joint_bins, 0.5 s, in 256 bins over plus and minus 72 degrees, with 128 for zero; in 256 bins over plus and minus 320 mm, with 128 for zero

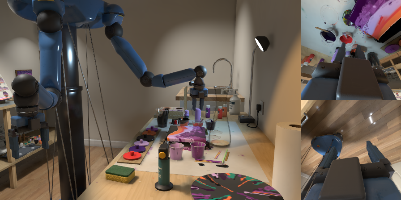R joints 45 9 104 0 -113 -45, 363 -499 132, 0 0 -100, 1 -100 0, 94. L joints 20 30 75 -11 -108 -67, 555 428 153, -11 15 -98, -69 -72 -3, 34. Torso joints 757. Base. Camera 1161 -898 426, -58 80 -15, 81 59 -1

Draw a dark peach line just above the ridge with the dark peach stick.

128 128 128 128 128 128 255 129 137 106 130 140 146 92 128 128 128 128
